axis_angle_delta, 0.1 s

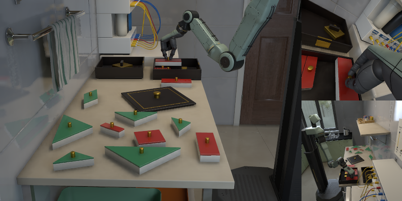R 534 -361 876, 1 -1 -100, 89 -46 1, 1, tips 20 41 148, 22 68 150, 8 54 76, -13 51 68. Base. Camera 415 1610 1332, 10 -93 -34, -99 -11 0

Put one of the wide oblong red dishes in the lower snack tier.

position: 0.0 -0.1 -1.1; rotation: -0.72 -0.67 -0.17 0.1; gripper: 0.0; thumb: 0.1 0.8 -0.2; index: 0.1 -0.8 -0.3; middle: 0.0 -0.1 0.0; ring: 0.0 -0.1 0.1
